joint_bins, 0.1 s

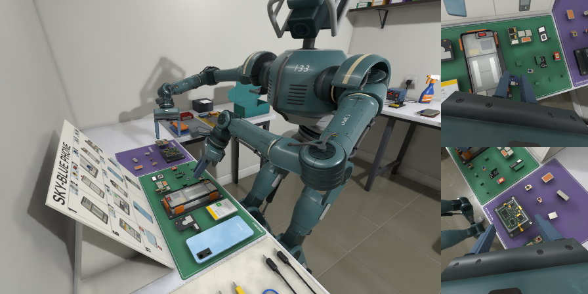R joints 56 77 -63 98 -70 63 -56, 461 -334 84, 22 53 -82, 93 -38 1, 83. L joints 69 20 -85 108 -139 78 65, 465 -31 57, 49 -23 -84, -42 -91 1, 22. Torso joints 352. Base. Camera 696 536 454, -45 -77 -45, -86 51 -2

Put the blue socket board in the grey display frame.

128 128 128 128 128 128 128 193 125 131 128 135 122 140 145 46 128 128 128 128
